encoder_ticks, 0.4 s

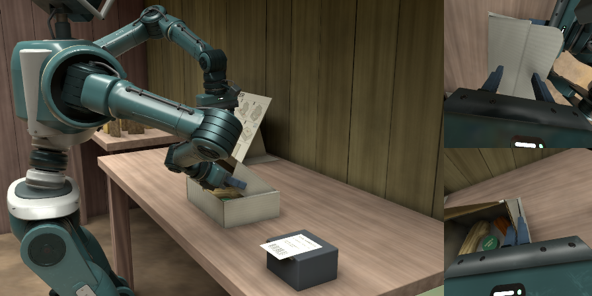R joints 72 44 -117 127 -9 -80 112, 453 -143 118, 88 6 -48, 4 -100 -5, 2. L joints 119 1 -117 90 116 -66 -9, 431 -51 246, 9 0 -100, -99 -6 -9, 60. Torso joints 425. Base. Camera -62 -1282 543, 36 90 -25, 93 -38 -1
2867,2544,716,3490,1940,1141,3320,2,3399,2056,715,3072,3368,1301,1948,60,425,0,0,2048

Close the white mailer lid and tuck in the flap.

2881,2552,712,3492,1957,1155,3292,10,3399,2057,716,3072,3369,1300,1946,60,425,0,0,2048
